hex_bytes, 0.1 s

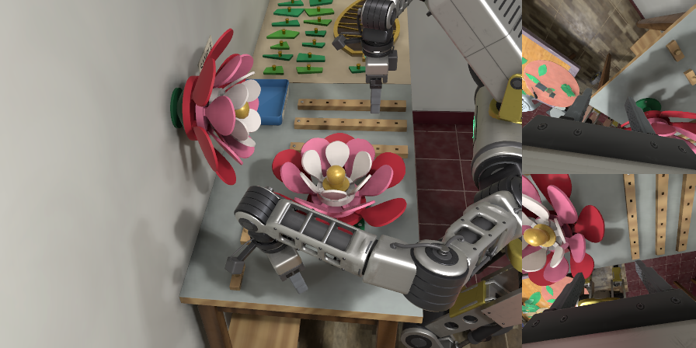R 189 803 1081, 0 100 0, 12 0 99, 91. L -25 874 639, 23 97 8, -36 0 93, 60. Base. Camera 1086, -7 69 72, 100 10 0

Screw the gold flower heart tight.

done
